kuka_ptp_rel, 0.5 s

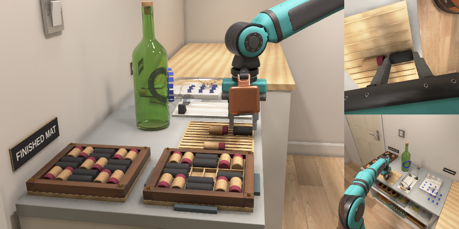R joints -39 7 104 0 68 -63, 566 413 39, 0 0 -100, -98 -21 0, 49. Camera 338 1398 405, 38 -87 -32, -92 -39 -3

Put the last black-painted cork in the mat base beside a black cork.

PTP_REL {A1 -0.34, A2 -0.25, A3 -1.79, A4 -0.02, A5 2.19, A6 0.36}
GRIP(39.0)
